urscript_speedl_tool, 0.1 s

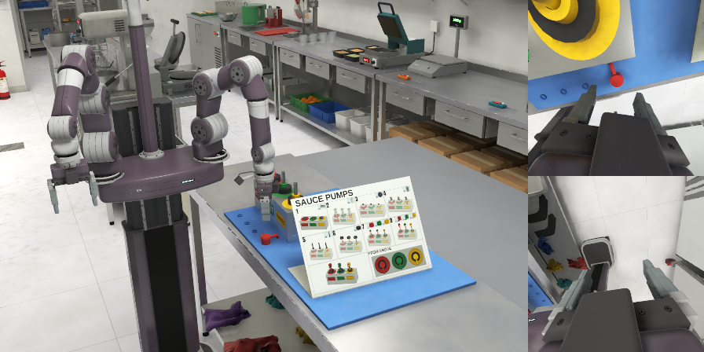R -559 678 1531, 0 100 0, -92 0 -40, 94. L -30 894 1881, 1 100 1, -5 1 -100, 68. Base. Camera 1023, -2 37 93, 100 4 0

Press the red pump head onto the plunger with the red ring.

speedl(in_tool([0.000, 0.000, 0.000, 0.00, 0.00, 0.00]), a=5) # right
rq_move(0) # right
speedl(in_tool([0.005, 0.015, 0.121, 0.00, 0.00, 0.00]), a=5) # left
rq_move(71) # left
set_base([0.000, 0.000, 0.00])
